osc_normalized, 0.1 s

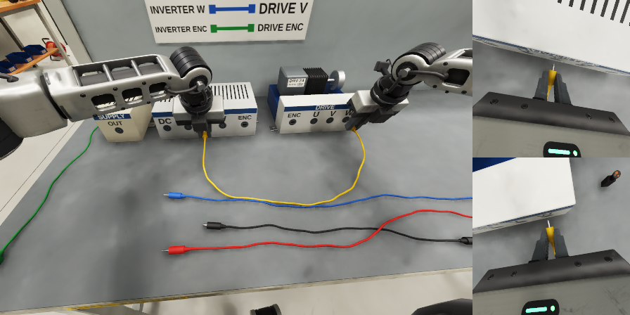R 501 -432 52, 35 -4 -94, -11 -99 0, 13. L 549 -10 53, 35 -4 -94, -11 -99 0, 13. Base. Head -11 46. Camera 119 -15 388, 68 -13 -72, -19 -98 0

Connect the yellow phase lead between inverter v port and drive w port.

[0.012, -0.003, -0.001, 0.000, 0.000, 0.000, 1.00, 0.012, -0.003, -0.001, 0.000, 0.000, 0.000, 1.00, 0.000, 0.000, 0.000, 0.000, 0.000]
